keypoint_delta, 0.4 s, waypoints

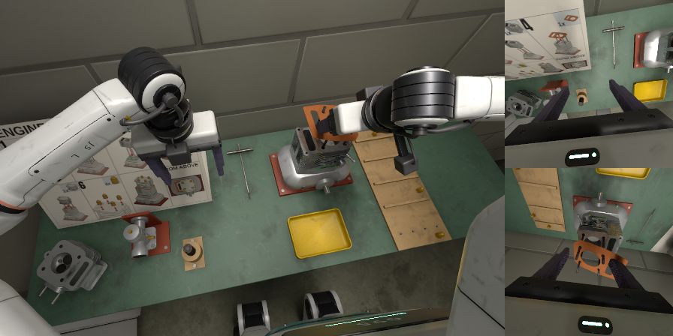R 204 465 336, -2 88 48, -99 6 -15, 95. L -117 492 229, 0 100 -1, 98 0 20, 100. Base. Camera 708, 1 90 44, 100 -1 0

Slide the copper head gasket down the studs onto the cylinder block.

R503502498505498501496500501 L502496492499500502499500503 B499500500
